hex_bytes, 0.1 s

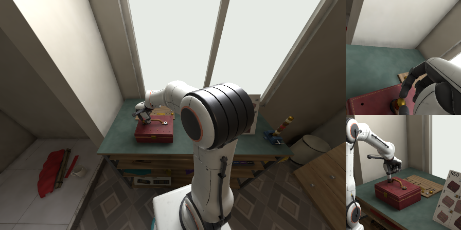R -200 585 575, -2 100 2, -64 -3 77, 4, tips 19 47 155, 31 83 158, 9 63 99, -14 59 88, -31 58 79. Base. Camera 708, 0 67 74, 100 0 0

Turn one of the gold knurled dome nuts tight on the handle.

800800800800800800FFF8107FD8037F37FE804800800800800800800800800800800800800
